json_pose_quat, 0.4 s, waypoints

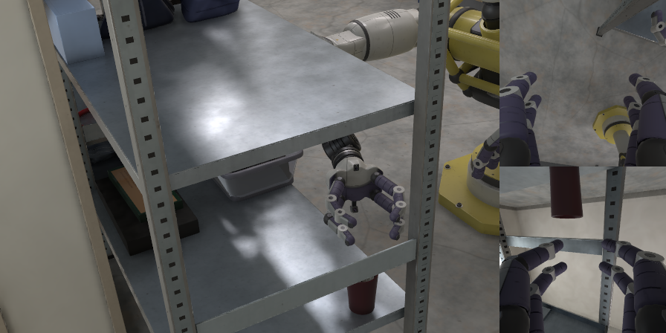R 1029 287 503, 47 87 -12, -88 48 0, 85, tips 29 -55 235, 29 55 235, -29 52 234, -29 -52 234. L 772 526 630, 0 0 -100, 11 -99 0, 202, tips 29 117 235, 29 -117 235, -29 -117 235, -29 117 235. Camera 1919 1217 1445, -45 -74 -51, -83 56 -9
{"right": {"position": [1.029, 0.287, 0.503], "rotation": [0.569, -0.383, 0.645, 0.338], "gripper": 0.085, "thumb": [0.029, -0.055, 0.235], "index": [0.029, 0.055, 0.235], "middle": [-0.029, 0.052, 0.234], "ring": [-0.029, -0.052, 0.234]}, "left": {"position": [0.772, 0.526, 0.630], "rotation": [0.001, 0.999, 0.053, 0.000], "gripper": 0.202, "thumb": [0.029, 0.117, 0.235], "index": [0.029, -0.117, 0.235], "middle": [-0.029, -0.117, 0.235], "ring": [-0.029, 0.117, 0.235]}}

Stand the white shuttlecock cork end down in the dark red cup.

{"right": {"position": [0.944, 0.253, 0.522], "rotation": [0.561, -0.392, 0.645, 0.340], "thumb": [0.029, -0.055, 0.234], "index": [0.029, 0.055, 0.234], "middle": [-0.029, 0.055, 0.235], "ring": [-0.029, -0.054, 0.235]}, "left": {"position": [0.773, 0.526, 0.630], "rotation": [0.000, 0.999, 0.052, 0.000]}}
